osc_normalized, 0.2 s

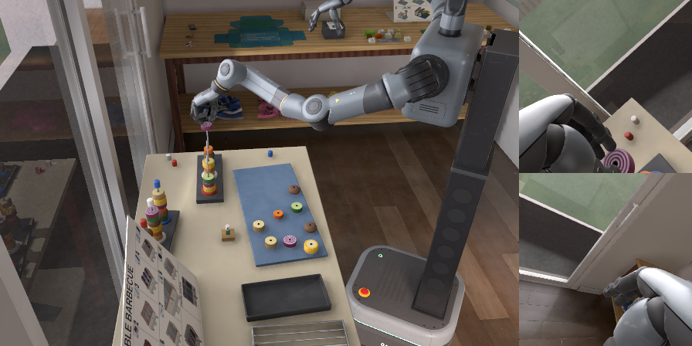R 542 -270 393, 0 0 -100, 100 0 0, 96, tips 17 -13 122, 29 106 123, 6 107 125, -18 107 121. L 781 259 205, 0 0 -100, -90 -44 0, 15, tips 16 -30 123, 25 -62 125, 6 -62 124, -13 -40 66. Base. Camera -119 1554 1121, 38 -71 -60, -89 -46 -1

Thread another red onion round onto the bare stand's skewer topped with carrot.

[0.000, 0.000, 0.000, 0.000, 0.000, 0.000, -1.00, 0.000, 0.000, 0.000, 0.000, 0.000, 0.000, 0.000, 0.000, 0.000, 0.000, 0.000, 0.000, 0.001, 0.000, -0.014, 0.000, 0.000, 0.000, 0.73, 0.000, 0.008, 0.000, -0.001, 0.002, -0.001, 0.000, 0.006, 0.006, 0.002, 0.004, 0.002, 0.000, 0.000, 0.000]
